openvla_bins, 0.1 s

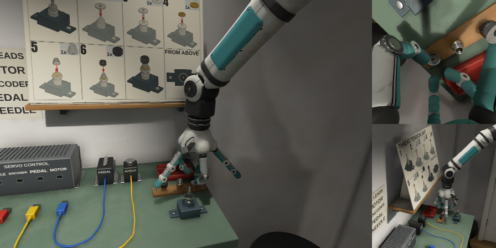R 26 150 605, -5 95 31, -27 -31 91, 33, tips 0 -24 133, 113 -37 129, 14 20 133, -15 20 133, -112 -37 129. Camera 368, 5 -95 -31

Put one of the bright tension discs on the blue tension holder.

127 133 129 128 128 128 52 128 128 128 128 128 128 128 128 128 128 128 128 128 128 128
